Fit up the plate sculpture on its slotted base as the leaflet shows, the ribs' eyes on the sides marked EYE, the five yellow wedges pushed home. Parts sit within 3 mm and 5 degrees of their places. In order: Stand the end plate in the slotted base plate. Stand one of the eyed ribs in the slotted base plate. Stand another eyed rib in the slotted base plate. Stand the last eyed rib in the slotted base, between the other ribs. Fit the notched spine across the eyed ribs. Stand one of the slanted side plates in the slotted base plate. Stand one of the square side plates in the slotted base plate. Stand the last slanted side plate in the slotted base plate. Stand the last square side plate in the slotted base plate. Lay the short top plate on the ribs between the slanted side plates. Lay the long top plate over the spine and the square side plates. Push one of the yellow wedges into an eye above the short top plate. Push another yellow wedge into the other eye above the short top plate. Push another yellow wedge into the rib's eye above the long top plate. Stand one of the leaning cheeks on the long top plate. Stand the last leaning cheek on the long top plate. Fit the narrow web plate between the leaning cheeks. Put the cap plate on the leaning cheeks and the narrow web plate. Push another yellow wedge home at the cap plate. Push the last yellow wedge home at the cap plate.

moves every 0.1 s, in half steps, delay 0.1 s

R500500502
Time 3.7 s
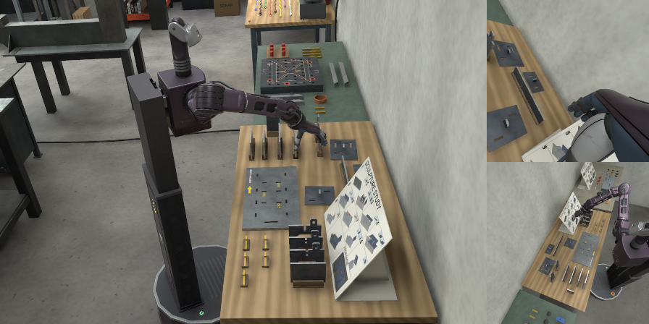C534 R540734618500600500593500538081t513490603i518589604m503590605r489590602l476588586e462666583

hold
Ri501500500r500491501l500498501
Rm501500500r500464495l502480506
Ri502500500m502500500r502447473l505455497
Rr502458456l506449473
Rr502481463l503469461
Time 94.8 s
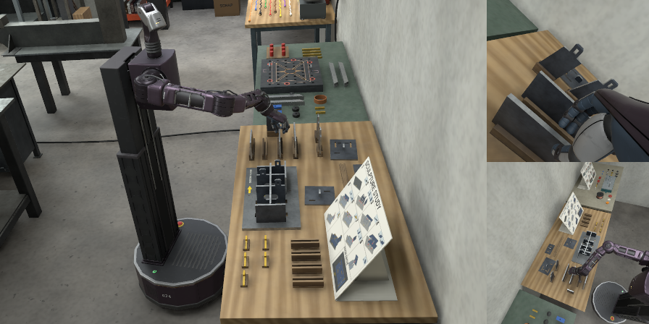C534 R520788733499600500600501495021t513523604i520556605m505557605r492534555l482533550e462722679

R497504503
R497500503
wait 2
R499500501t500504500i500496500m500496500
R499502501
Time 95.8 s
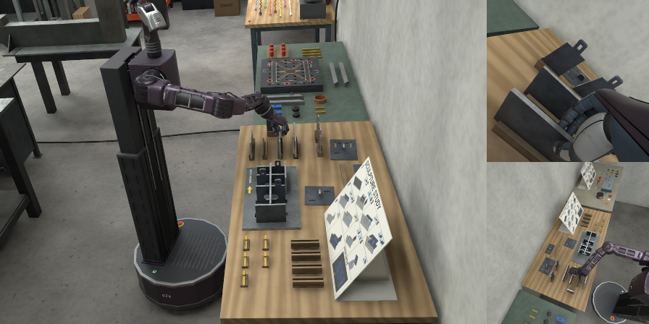C534 R520790733500600500600500495009t513528604i520550605m505550605r492534555l482533550e462723680

Rt500504500i500496500m500496500
Rt500504500i500496500m500496500
Rt500502500i500495500m500495500
Ri500499500m500499500
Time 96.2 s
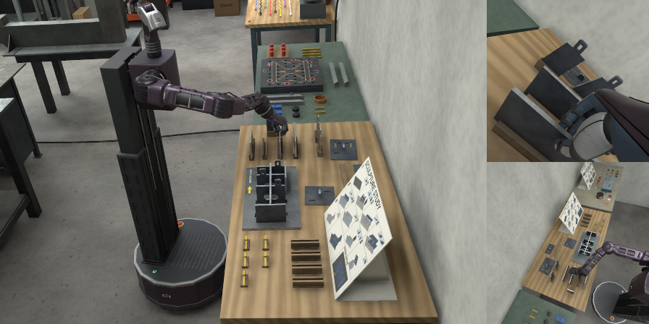C534 R520789733500600500600500495004t513530605i520546606m505546606r492534555l482533550e462723680

Rt502519492i498492496m499493495r500500499l501500499
Rt505535481i496485492m499486491r500500497l501500498
Rt507542470i495479488m499480486
Rt507540471i496479488l501499497
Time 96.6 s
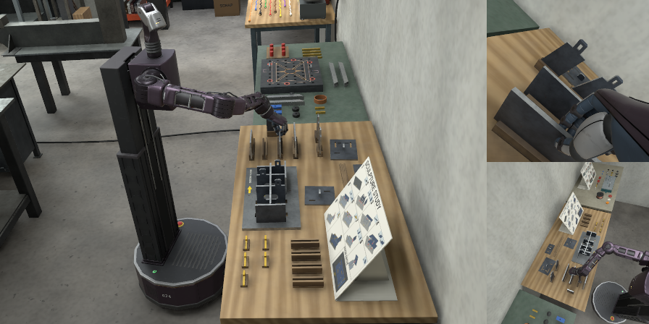C534 R520790733499600500600500495000t512533604i518546605m504546605r492534554l482533548e462723680

hold
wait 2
Rt507538472
Rm499480486
hold
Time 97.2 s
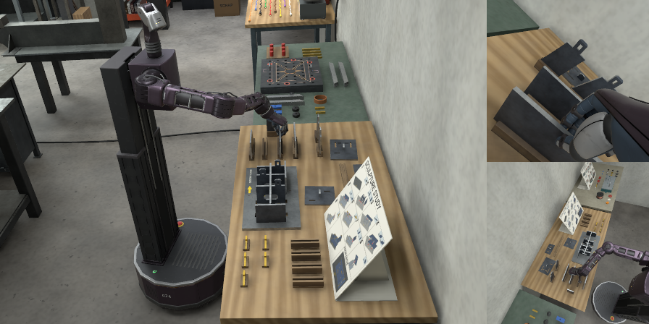C534 R520790733500600500600500495000t513533603i519546605m505546605r492534552l483532546e462723679

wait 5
R497496503
hold
hold
R497478503e503482497
R497456503e504468493
R499428501e505456489
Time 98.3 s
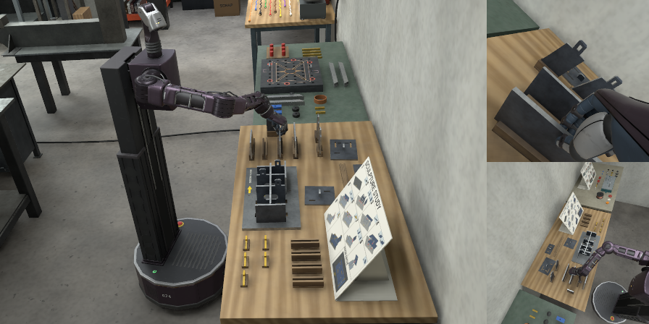C534 R520785733500600500600500495000t513533603i519546605m505546605r492534552l483532546e463720679

R497406503e504448484
R497388500e504432484
R498376493e501422479
R498382465e491428461
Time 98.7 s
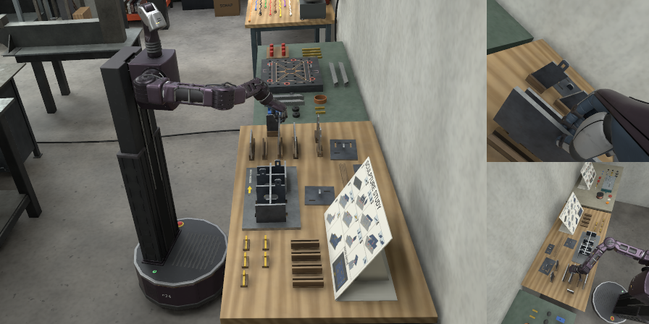C534 R520767732500600500600500495000t513533603i519546605m505546605r492534552l483532546e463708675

R500394434501500499500e479440435
R500426401e467460416
R501452383500500497500e460472412
R501478374e454490412
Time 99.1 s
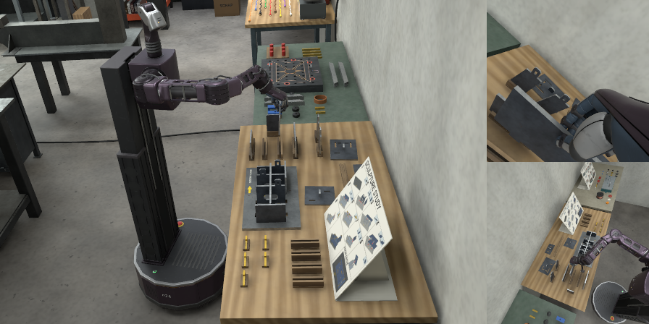C534 R520751712501600500600499495000t513533603i519546605m505546605r492534552l483532546e457699660

R501490371e450496416
R501496371500500497500e447502422
R501496374e445508428
R501494374e446506438
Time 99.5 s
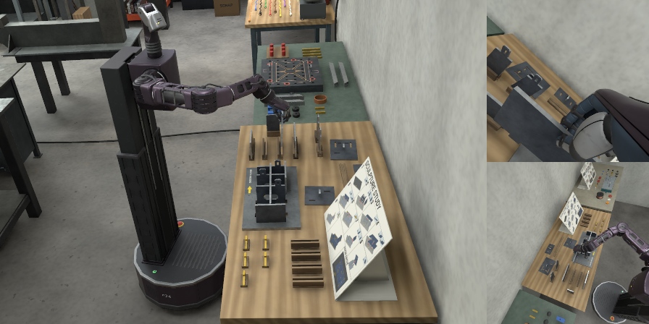C534 R521751689503600500600497495000t513533603i519546605m505546605r492534552l483532546e447699644

R501494374499502499500e449506446
R501494374e447504452
R501494374500500497500e451504459
R501494374500500497500e460506467
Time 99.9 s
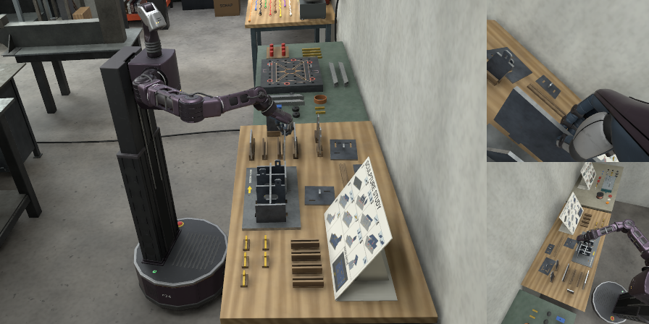C534 R522751659504600501600496495000t513533603i519546605m505546605r492534552l483532546e436701634

R500494376498500496500e465510473
R500500376e473516479
R500508378e484522488
R502532388500500497500e494526494
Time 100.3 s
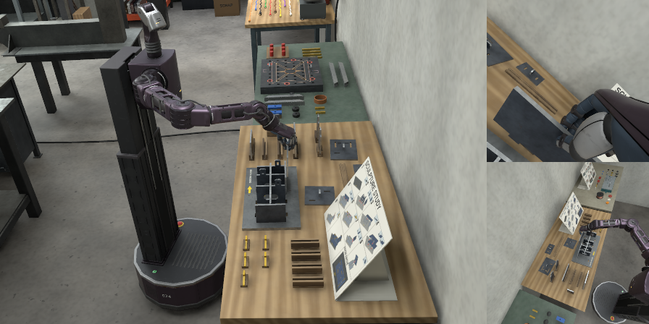C534 R523753636505600500600495495000t513533603i519546605m505546605r492534552l483532546e431704630

R501560404
R500588436
R501602470
R498598496
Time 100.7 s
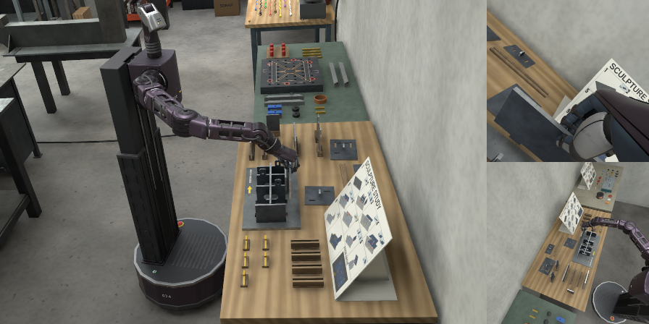C534 R523772621506600501600494495000t513533603i519546605m505546605r492534552l483532546e433714631

R499584504
R497564509499500499500
R497546506
R497522506
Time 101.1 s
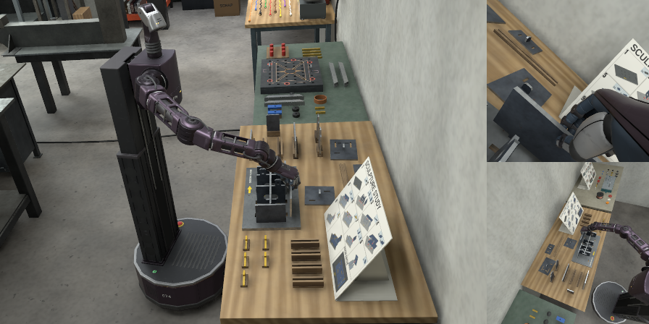C534 R523785621506600500600494495000t513533603i519546605m505546605r492534552l483532546e435723635

hold
hold
hold
hold
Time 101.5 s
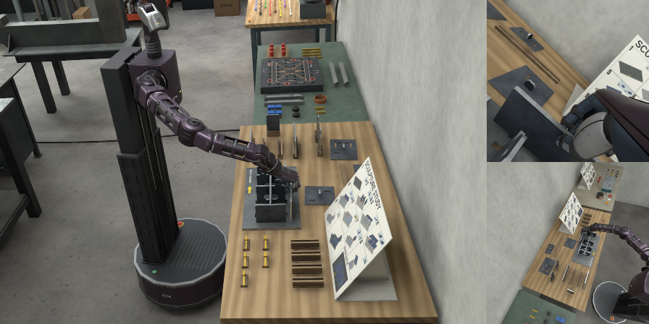C534 R523786621506600500600494495000t513533603i519546605m505546605r492534552l483532546e435723635

hold
hold
R497490506
hold
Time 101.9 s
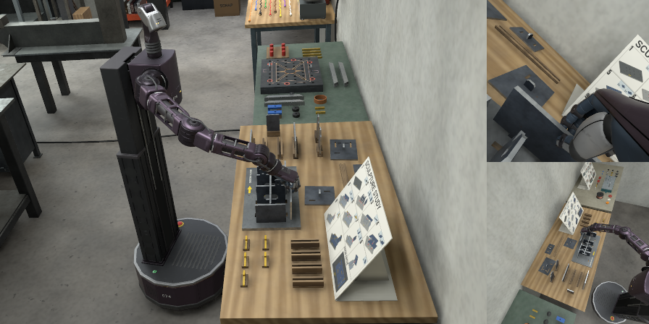C534 R523786622506600500600494495000t513533603i519546605m505546605r492534552l483532546e435723635

hold
hold
hold
R493494504
R487496507500498500500
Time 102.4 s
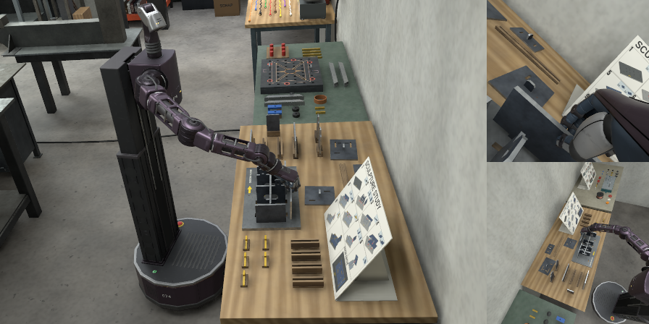C534 R523786622506600500600494495000t513533603i519546605m505546605r492534552l483532546e435723635

R486496509
R486496509500498500500
R486494509
R486496509500496500500e491494492
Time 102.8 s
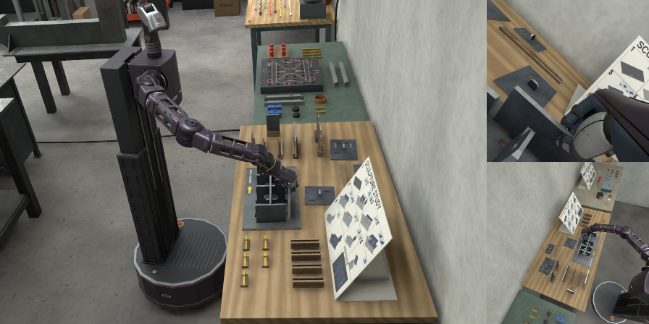C534 R521787623506600500600494496000t513533603i519546605m505546605r492534552l483532546e432723633

R487494507e493494493
R489496509e494496494
R490498507e497500494
R494502506e500504500
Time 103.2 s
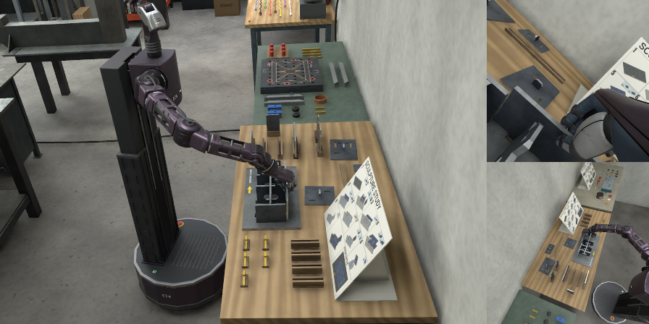C534 R519787624506600501600494497000t513533603i519546605m505546605r492534552l483532546e431722632

R497504503e503506503
R497504503e503506503
R496506504499498499500e501508501
R494506503e501508501
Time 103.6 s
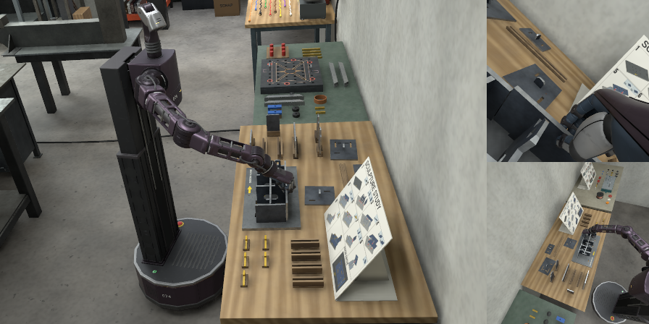C534 R519789624506600501600494498000t513533603i519546605m505546605r492534552l483532546e431724633

R496504502e500508503
R497504503e506506503
hold
hold
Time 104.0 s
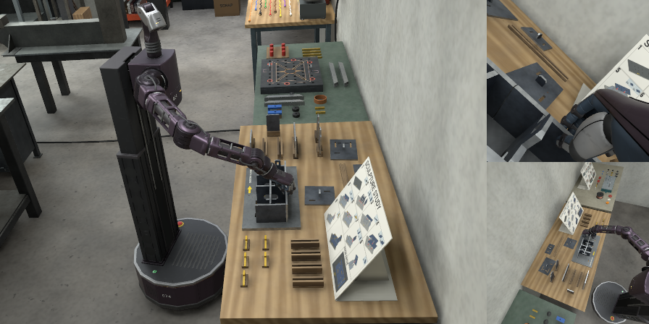C534 R519791624507600500600493498000t513534603i519546605m505546604r492534552l483532546e432724633

hold
R497504503t504531481i497483491m499484490
Rt501511495i499494497m500494497
Rt500499500i500501500m500501500
Rt500497500i500503500m500503500
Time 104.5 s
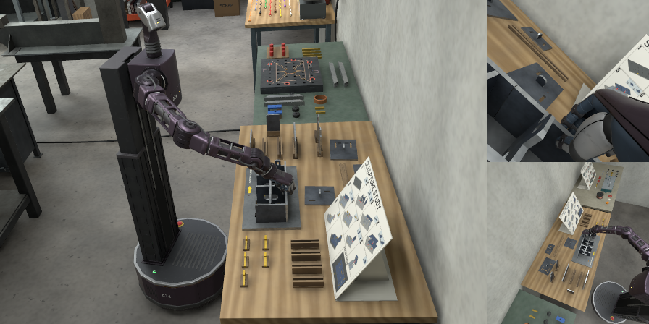C534 R519791624507600500600493498003t513531603i519548605m505547605r492534552l483532546e432724633

R496502502t500496500i500505500m500505500
R494496503t500491500i500509500m500510500r500500501l500500501
R494474503t500492501m500508500r500500502
R496450507i501504500m500504500l500501503
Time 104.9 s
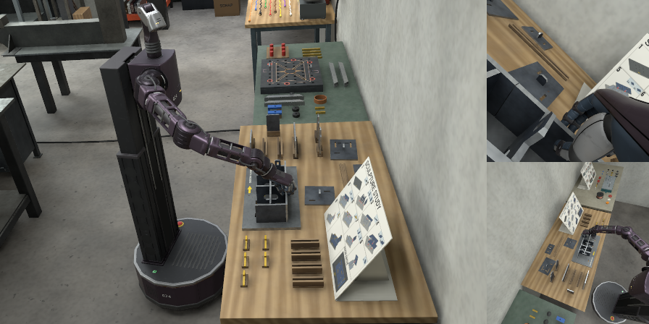C534 R518790624507600500600493498019t513524604i519555605m505556605r492534553l482532547e431723632

R491428527t500498501r500500502
R484420551499502501500l500501502
R474434586497502503500
R466456611497502503500m500500501l500500501
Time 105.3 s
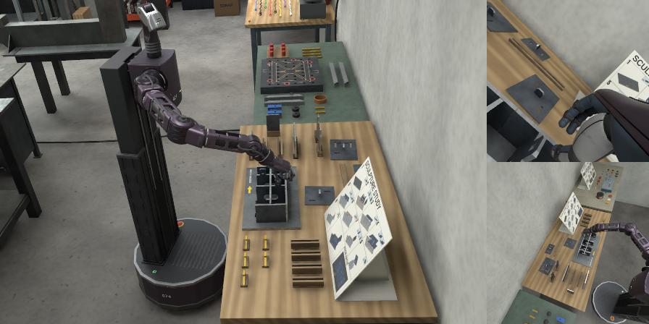C534 R515775636506600499600494498021t513522605i520556605m505556605r492534555l482533549e426714627

R463478625496500502500
R462492630496500502500e506494503
R464498631497502503500
R464500631497502503500
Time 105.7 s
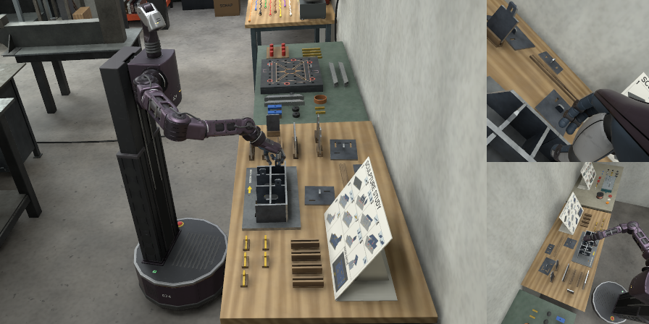C534 R508773658505600496600495497021t513522605i520556605m505556606r492534555l482533550e427712627

R462500630497502503500
R462498630496500502500
R463498628494500503500e559510545
R464500631e569504558
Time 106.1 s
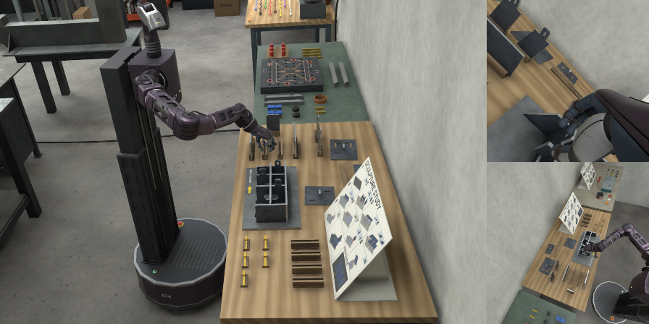C534 R500773686503600492600497496021t513522605i520556605m505556606r492534555l482533550e436715634

R464500631497502503500e580482573
R462498630497502503500e587456591
R462498627494502503500e589436610
R462500627
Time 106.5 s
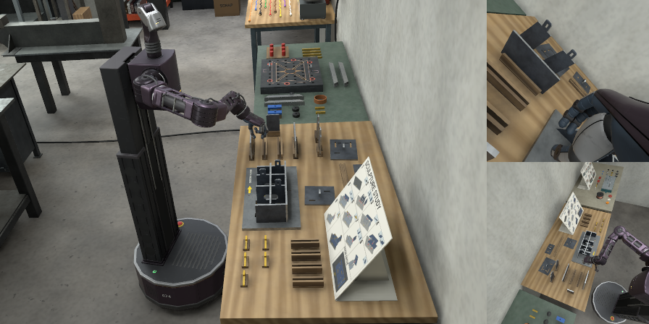C534 R493773712502599489600498495021t513522605i520556605m505556606r492534555l482533550e453708652

R465508618496500504500
R468522603497500503500e551440635
R479538568e537438618
R490544537e519474576
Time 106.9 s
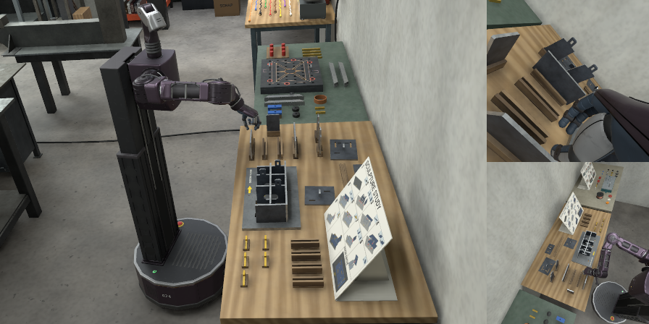C534 R488777729501599487600499495021t513522605i520556605m505556606r492534555l482533550e463700676

R495532514e506506528
Re502506510
R499502499499500501500
hold
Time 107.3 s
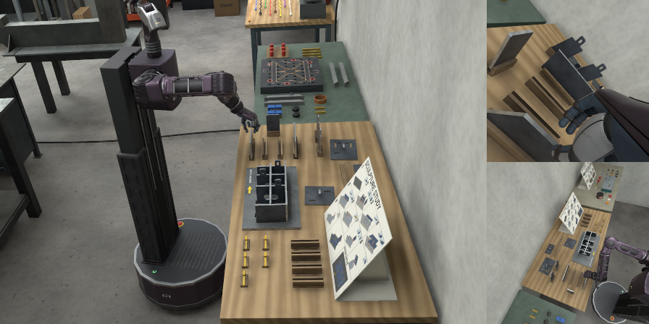C534 R487782730500599488600499495021t513522605i520556605m505556606r492534555l482533550e464700680

hold
hold
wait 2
R500502500
R501502499
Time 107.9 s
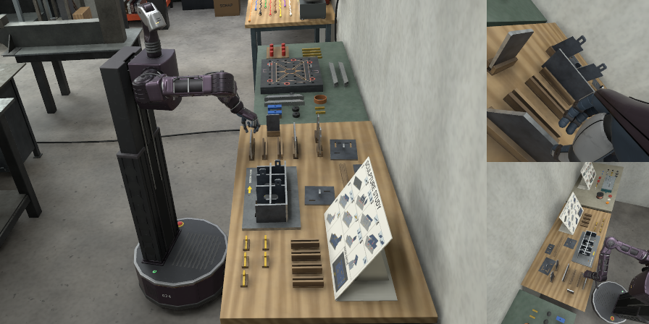C534 R487782730500599487600500495021t513522605i520556605m505556606r492534555l482533550e464700680

hold
hold
hold
R497514500
R497528500
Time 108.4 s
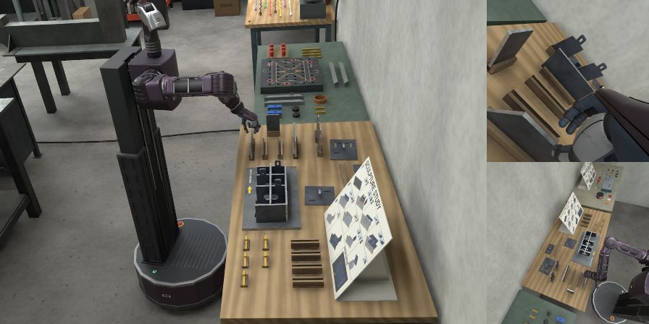C534 R487783730500599487600500495021t513522605i520556605m505556606r492534555l482533550e464701680

R497534500
R499530501
R499518501
hold
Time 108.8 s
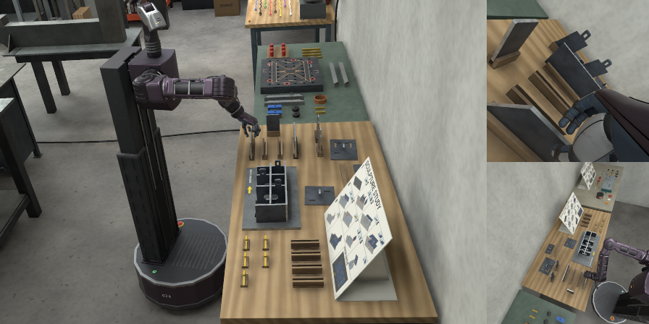C534 R487789730499599487600500495021t513522605i520556605m505556606r492534555l482533550e464706681

R499500501
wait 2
R499500501t500506500i500496500m500494500
R499502501500502500500
Rt500506500i500496501m500494500
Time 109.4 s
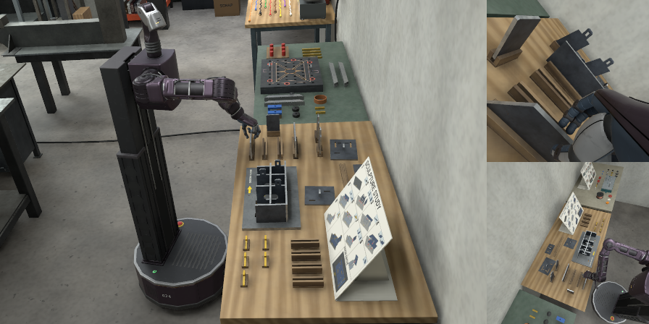C534 R487789729500599487600500495014t513526605i520553605m505552606r492534555l482533550e464706681

Rt500505499i500495500m500494499
Rt500505500i500494500m500494500
Rt500505500i500493500m500494500
Rt500499500i500494500m500500499
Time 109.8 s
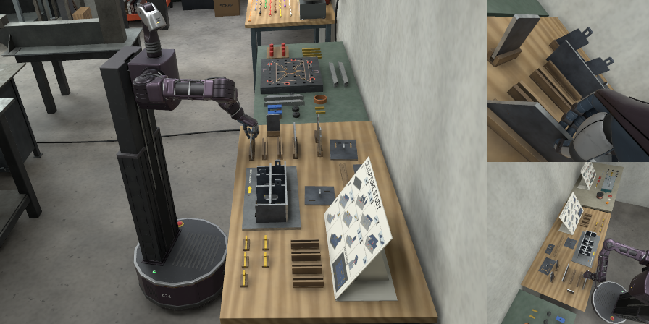C534 R487789729499599487600500494005t513530605i520548606m505547606r492534555l482533550e464707681

Rt500503499i499497499m500498499
Rt502521492i498492496m499490495r500500499l500500499
Rt505536480i496485492m498483490r500500498l500500498
Rt507543469i495479488m498478485r500500497l501500498
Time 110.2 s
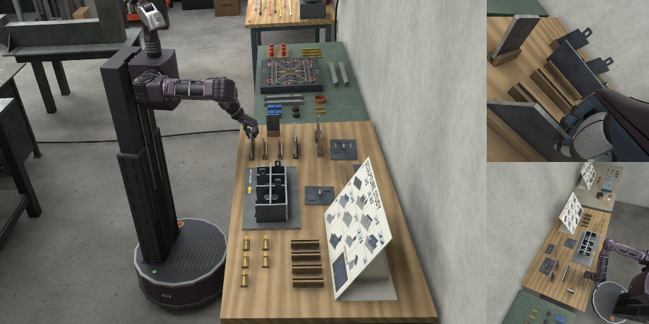C534 R487789730499599487600500494001t513531605i520545605m505545605r492534555l482533549e464707681

Rt507542470i495479488l501501498
Rm497477485r500500498l501501498
R499498501r500500498l501499498
hold
Ri495478487
